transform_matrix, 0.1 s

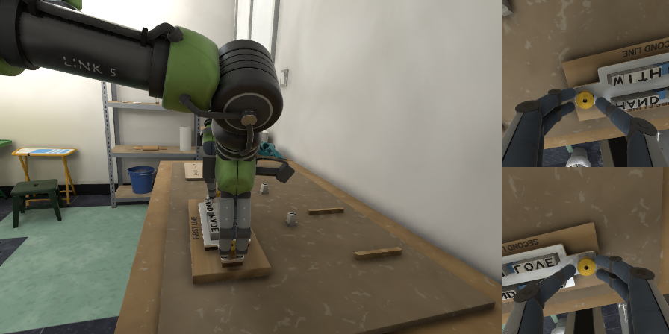R 458 -134 865, 0 -1 -100, -15 -99 1, 28, tips 0 -23 145, 12 22 147, -12 23 147. L 462 92 865, 0 2 -100, -33 -94 -1, 29, tips 0 23 145, 12 -22 146, -12 -22 147. Base. Camera 379 -473 1080, 28 92 -27, 96 -27 7
right matrix: 0.989 -0.146 0.001 0.458 -0.146 -0.989 -0.009 -0.134 0.002 0.008 -1.000 0.865; gripper: 0.028; thumb: 0.000 -0.023 0.145; index: 0.012 0.022 0.147; middle: -0.012 0.023 0.147
left matrix: 0.945 -0.327 0.001 0.462 -0.327 -0.945 0.015 0.092 -0.004 -0.015 -1.000 0.865; gripper: 0.029; thumb: 0.000 0.023 0.145; index: 0.012 -0.022 0.146; middle: -0.012 -0.022 0.147
base: 0.000 0.000 0.000

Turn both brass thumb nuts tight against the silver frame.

right matrix: 0.874 0.486 0.002 0.458 0.486 -0.874 0.002 -0.133 0.003 -0.001 -1.000 0.865; gripper: 0.029; index: 0.012 0.023 0.147; middle: -0.012 0.022 0.147
left matrix: 0.948 0.317 0.001 0.462 0.317 -0.948 0.007 0.092 0.003 -0.006 -1.000 0.865; thumb: 0.000 0.024 0.145
